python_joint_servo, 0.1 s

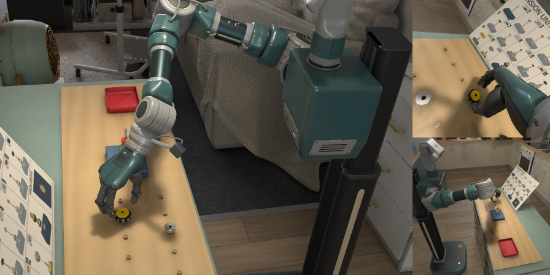R joints 108 11 -115 101 -112 46 -112, 522 148 56, 0 0 -100, 82 58 0, 48, tips 15 15 124, 24 78 125, 6 78 126, -10 40 64, -22 39 59. Torso joints 634. Base. Camera 504 1054 894, -14 -80 -58, -99 13 7
arm.servo_j([1.893, 0.199, -2.005, 1.757, -1.958, 0.807, -1.952])
arm.gripper.move(0.048)
arm.move_thumb(0.015, 0.015, 0.124)
arm.move_index(0.024, 0.078, 0.125)
arm.move_middle(0.006, 0.078, 0.126)
arm.move_ring(-0.010, 0.040, 0.064)
arm.move_little(-0.022, 0.039, 0.059)
torso.move(0.634)
base.move(0.000, 0.000, 0.000)

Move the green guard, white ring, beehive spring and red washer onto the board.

arm.servo_j([1.973, 0.264, -1.965, 1.793, -1.839, 0.836, -2.044])
arm.gripper.move(0.049)
arm.move_thumb(0.014, 0.015, 0.124)
arm.move_ring(-0.010, 0.040, 0.066)
arm.move_little(-0.022, 0.039, 0.060)
